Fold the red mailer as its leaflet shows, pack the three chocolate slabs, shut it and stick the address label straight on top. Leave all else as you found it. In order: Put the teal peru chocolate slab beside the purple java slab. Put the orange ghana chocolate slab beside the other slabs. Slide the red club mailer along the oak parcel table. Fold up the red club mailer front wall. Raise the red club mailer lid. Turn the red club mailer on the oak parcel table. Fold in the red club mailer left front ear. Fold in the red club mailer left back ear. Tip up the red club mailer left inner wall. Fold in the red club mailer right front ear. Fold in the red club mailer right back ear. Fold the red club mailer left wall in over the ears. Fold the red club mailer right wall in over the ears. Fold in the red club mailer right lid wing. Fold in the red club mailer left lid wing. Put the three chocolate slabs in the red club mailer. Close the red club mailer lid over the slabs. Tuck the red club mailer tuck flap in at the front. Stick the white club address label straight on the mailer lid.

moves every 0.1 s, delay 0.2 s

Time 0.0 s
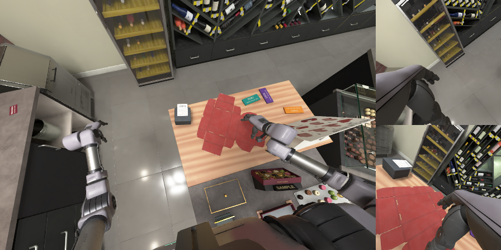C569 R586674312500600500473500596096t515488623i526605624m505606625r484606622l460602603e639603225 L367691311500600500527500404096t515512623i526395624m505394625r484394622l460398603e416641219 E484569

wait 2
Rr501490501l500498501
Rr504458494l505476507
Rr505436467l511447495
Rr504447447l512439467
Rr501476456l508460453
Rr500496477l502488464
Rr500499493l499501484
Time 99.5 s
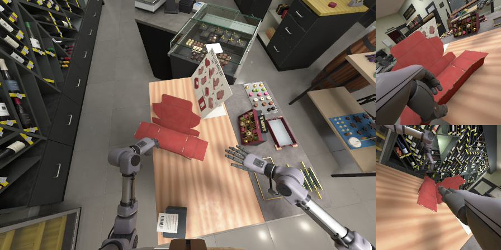C566 R569678270480597514420476555029t555604574i530643597m505653602r480644598l456622585e628607182 L447686290510600500440506420032t515477624i523430625m505430625r487430621l467429609e435654194 E500566

L479503479507516503500
L480502479507516503500
L479503479508516504500
L480503479508516504500
L480503479507516503500
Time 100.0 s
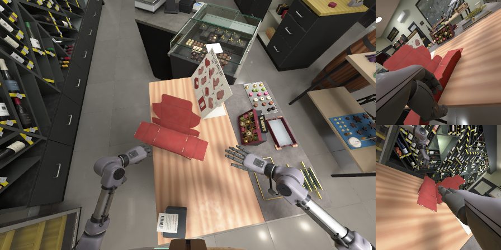C566 R569678270480597514420476555029t555604574i530643597m505653602r480644598l456622585e628607182 L436687279504599512419510443032t515477624i523430625m505430625r487430621l467429609e407644181 E500566

L481503480506515503500
L487502488504510502500
L496500496
L501500500
hold
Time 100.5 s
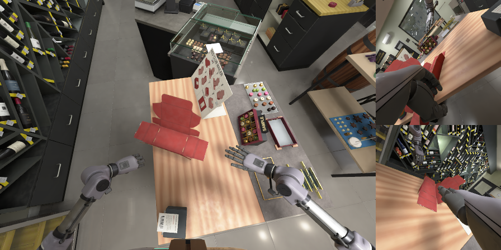C566 R568679270480597514420476555029t555604574i530643597m505653602r480644598l456622585e628607182 L427688270503597523406510467032t515477624i523430625m505430625r487430621l467429609e384625177 E500566

hold
B500507495
B501519486
B502533476
B503544467
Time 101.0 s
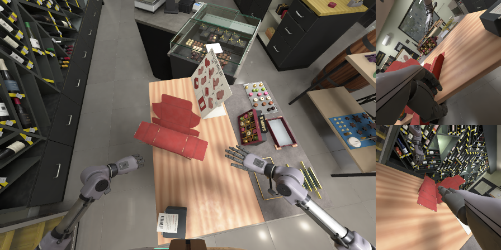C566 R569678270480597514420476555029t555604574i530643597m505653602r480644598l456622585e628607182 L427688269503597523406511468032t515477624i523430625m505430625r487430621l467429609e383625177 E500566

B505554460
B506559456
B506562453
B506562453
B505558456
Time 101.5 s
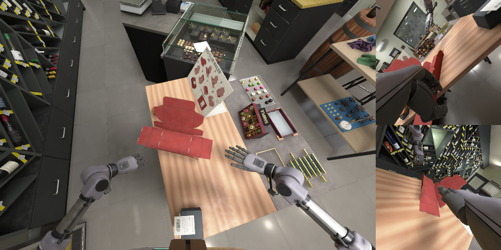C566 R569678270480597514420476555029t555604574i530643597m505653602r480644598l456622585e628607182 L427688269503597523406510468032t515477624i523430625m505430625r487430621l467429609e383625177 E500566

B504552461
B504543468
B503530477
B501517487
hold
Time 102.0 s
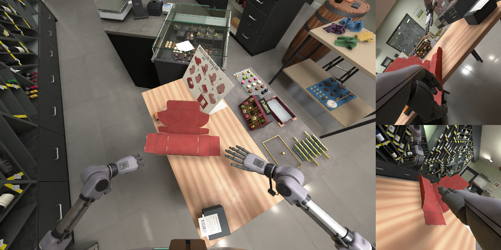C566 R568679270480597514420475555029t555604574i530643597m505653602r480644598l456622585e629607182 L427688269503597523406510468032t515477624i523430625m505430625r487430621l467429609e383625177 E500566

hold
hold
hold
hold
hold
